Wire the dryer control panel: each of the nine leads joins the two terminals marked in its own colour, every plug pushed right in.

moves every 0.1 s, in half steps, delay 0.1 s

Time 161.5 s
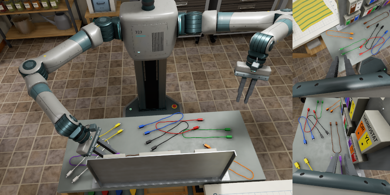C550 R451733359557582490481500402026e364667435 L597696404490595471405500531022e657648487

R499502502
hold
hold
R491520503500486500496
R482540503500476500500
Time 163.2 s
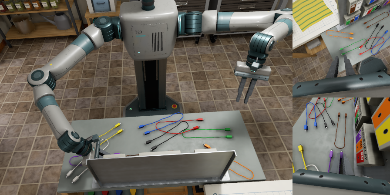C550 R451747359557582500500500400011e369676431 L597696404490595471405500531022e657648487

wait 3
R487476502500504500500
R477450501500510500500e482472511
R470422503498520499500e466450523
R473410506500530500500e458444533
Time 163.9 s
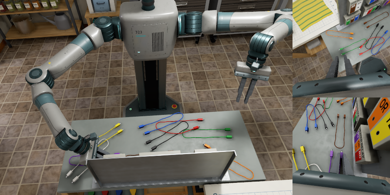C550 R448741359557582497495500400011e365672433 L597696404490595471405500531022e657648487

R484412510500538500500
R498418508500542500500
R506432508500544500500
R510438507500546500500
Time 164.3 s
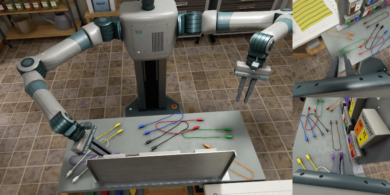C550 R446726360554582483471500404011e358663440 L597696404490595471405500531022e657648487

R516446509502546501500
R518450510500544500500e495456509
R520456508500544500500e504454501
R520460508500544500500
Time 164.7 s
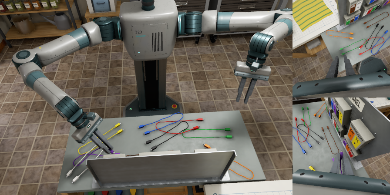C550 R449718361547582469446499416011e357655442 L597696404490595471405500531022e657648487

R522466509501546498500
R522470509501546498500
R522480509500546500500
R524488510500546500500
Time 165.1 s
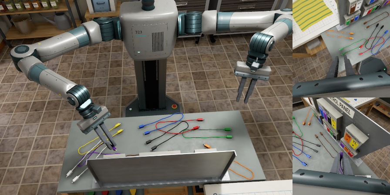C550 R453713362537582457425500434011e359649441 L597696404490595471405500531022e657648487

R526498510500546500500
R528510511500546500500e543486461
R530522511500544500500e551492455
R530534511500546500500
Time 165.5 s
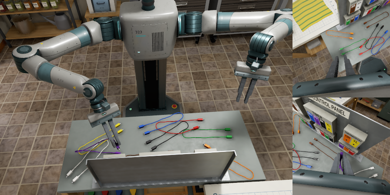C550 R458714364524582448410499457011e366646435 L597696404490595471405500531022e657648487

R531548508501546498500
R533560502501546498500
R532572485500542500500
R529580467500538500500e583544442
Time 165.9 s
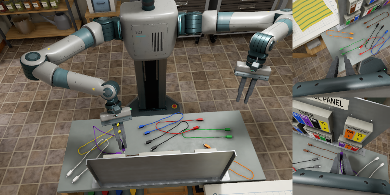C550 R464724364509583444401500483011e378651425 L597696404490595471405500531022e657648487

R520572454500528500500
R510554453498516499500
R501530469498508499500
R498512487
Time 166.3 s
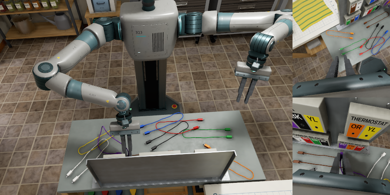C550 R467735356502583444400499496011e387657419 L597696404490595471405500531022e657648487

hold
hold
hold
hold
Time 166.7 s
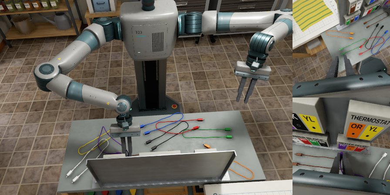C550 R467735355502582443400500497011e387658418 L597696404490595471405500531022e657648487

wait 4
R497498501
hold
hold
R497498495
R497498489
R499498483
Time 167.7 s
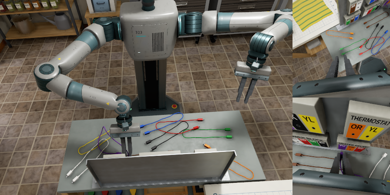C550 R467735354502582443400500497011e387658418 L597696404490595471405500531022e657648487

R500498481
R498498479
R499498477
R498498472
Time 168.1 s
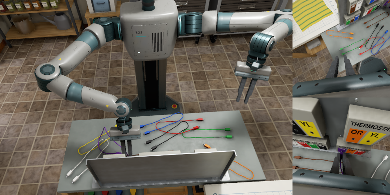C550 R467735351502583444400500497011e388658418 L597696404490595471405500531022e657648487

R497498468
R498498472
R496498478
R496498492
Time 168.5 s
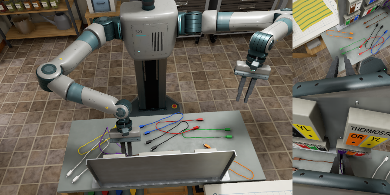C550 R467735350502584446400500497011e390658417 L597695405490595471405500531022e657648487

R496498507e495498503
R495498509
hold
hold
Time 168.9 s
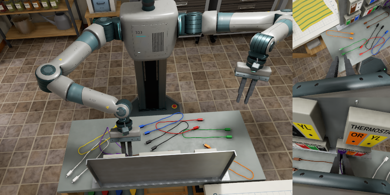C550 R467735350502582443400500497011e389658417 L597696404490595471405500531022e657648487

hold
hold
hold
hold
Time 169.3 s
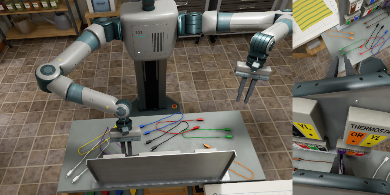C550 R467735350502582443400500497011e389658418 L597696404490595471405500531022e657648487

hold
hold
hold
hold
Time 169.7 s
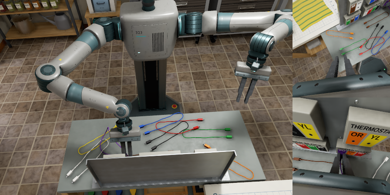C550 R467735350502582443400500496011e389658418 L597696404490595471405500531022e657648487

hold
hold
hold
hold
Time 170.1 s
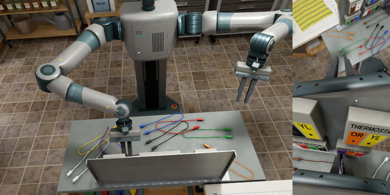C550 R467735350502582443400500496011e389658418 L597696404490595471405500531022e657648487

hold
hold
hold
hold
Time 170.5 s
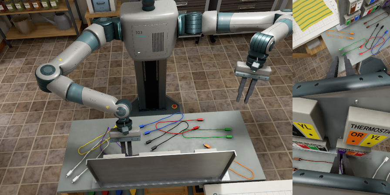C550 R467735350502582443400500496011e389658418 L597696404490595471405500531022e657648487

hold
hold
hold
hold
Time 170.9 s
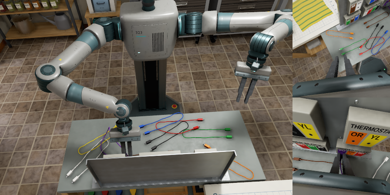C550 R467735350502582443400500496011e389658418 L597696404490595471405500531022e657648487

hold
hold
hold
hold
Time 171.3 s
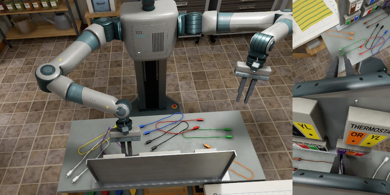C550 R467735350502582443400500496011e389658418 L597696404490595471405500531022e657648487

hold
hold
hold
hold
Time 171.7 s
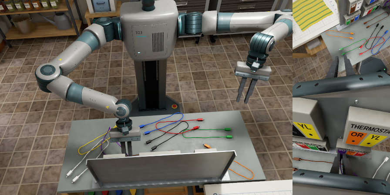C550 R467735350502582443400500496011e389658418 L597696404490595471405500531022e657648487

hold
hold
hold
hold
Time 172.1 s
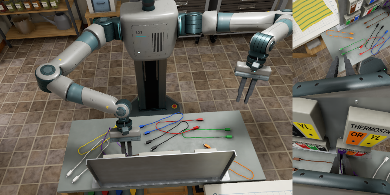C550 R467735350502582443400500496011e389658418 L597696404490595471405500531022e657648487

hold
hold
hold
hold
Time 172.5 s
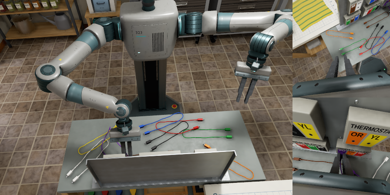C550 R467735350502582443400500496011e389658418 L597696404490595471405500531022e657648487

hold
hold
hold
R495498509500500500511
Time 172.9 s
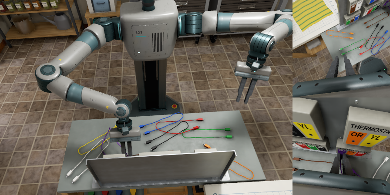C550 R467735350502582443400500496011e389658418 L597696404490595471405500531022e657648487

hold
hold
hold
R500490506502502501500
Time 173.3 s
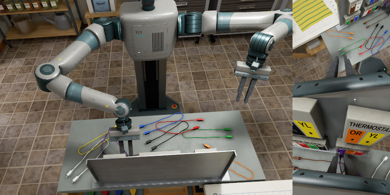C550 R467735351502582443400500496022e388658418 L597696404490595471405500531022e657648487

R501474517
R505450533502508501500
R511430547502516501500
R521420553503526499500e537448488
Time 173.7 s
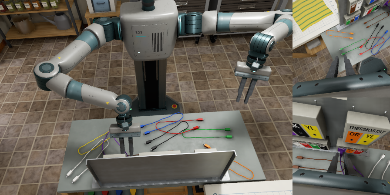C550 R468729355499583444400500501022e389654418 L597696404490595471405500531022e657648487

R531426549504534499500
R536438540506540500500
R537452535506542500500
R539462531506544500500
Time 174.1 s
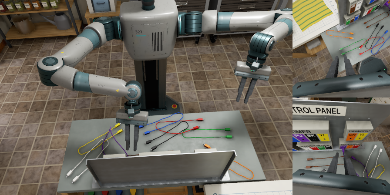C550 R474717362488584448403500523022e400646414 L597696404490595471405500531022e657648487

R539470531505544497500
R542480532505544497500e588488479
R546494533505542497500e588496481
R550514534505542497500e594508481
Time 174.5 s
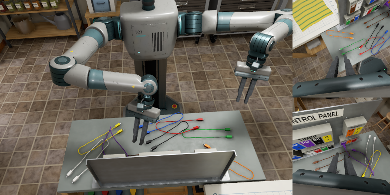C550 R482714368476586455412500548022e414643411 L597696404490595471405500531022e657648487

R555540538505542497500
R557564539506542495500
R555582538504540495500
R546586533503536497500
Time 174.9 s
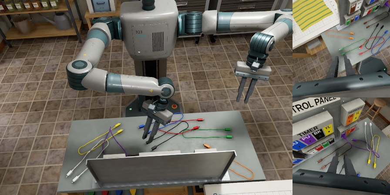C550 R492723374467588466427500569022e430650408 L597696404490595471405500531022e657648487

R534580525503530497500
R520558517501522496500
R508532509
hold
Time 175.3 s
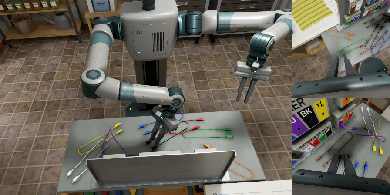C550 R497735377464589472439500579022e438659407 L597696404490595471405500531022e657648487

R497502503500502500500
hold
hold
hold
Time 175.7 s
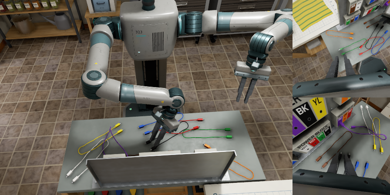C550 R497735377464589473439500580022e438659407 L597696404490595471405500531022e657648487

hold
R499522502500508500500e515512500
R501548503500516500500
R501560503500516500500
R501554503498510499500
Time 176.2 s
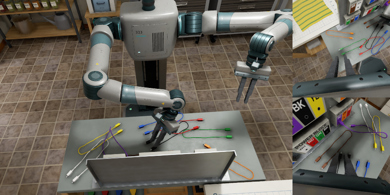C550 R497740377462589475444499583022e440663406 L597696404490595471405500531022e657648487

R499540504499504497500
R499526504
hold
R497504501500500500500
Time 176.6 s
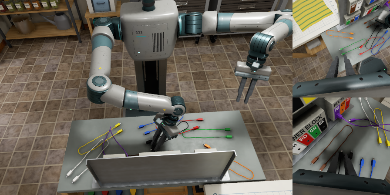C550 R497747377462589476447500585022e441667407 L597696404490595471405500531022e657648487

hold
R497498501500500500478
hold
hold
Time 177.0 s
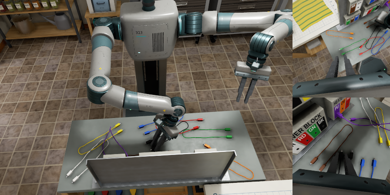C550 R497748377462589476447500585011e441667407 L597696404490595471405500531022e657648487

hold
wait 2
R497470501500498500500
R497442501500492500500
R494416498497480501500e481440500
